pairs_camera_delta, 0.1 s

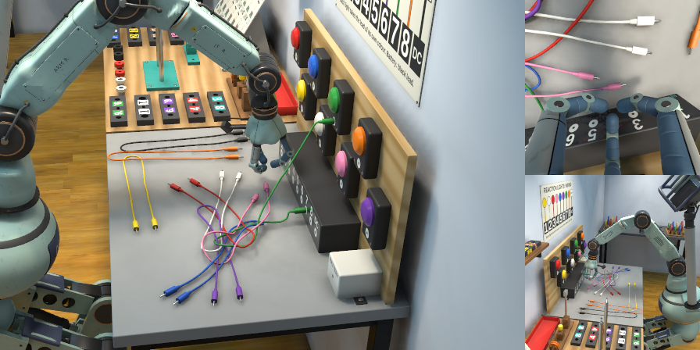R 11 -20 1807, 4 80 60, 52 -53 67, 15, tips 0 -15 133, 13 8 132, -14 8 133. Base. Camera 988, 4 -86 -52

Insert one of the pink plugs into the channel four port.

position x=-2 y=+0 z=+0 rotation rx=+0.3 ry=-13.7 rz=-8.1 grip=+1 thumb thumb_x=+0 thumb_y=+1 thumb_z=+0 index index_x=+1 index_y=+0 index_z=+0 middle middle_x=+0 middle_y=+1 middle_z=+0 | base forward=+0 left=+0 turn_left=+0.0
